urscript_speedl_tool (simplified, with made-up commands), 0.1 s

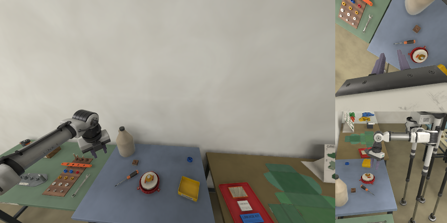R -335 452 383, -13 98 13, 75 0 66, 33. Base. Camera 748, 0 49 87, 100 0 0

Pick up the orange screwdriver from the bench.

speedl(in_tool([-0.037, 0.082, 0.098, 0.17, 0.16, -0.68]), a=5)
rq_move(177)
set_base([0.000, 0.000, 0.00])
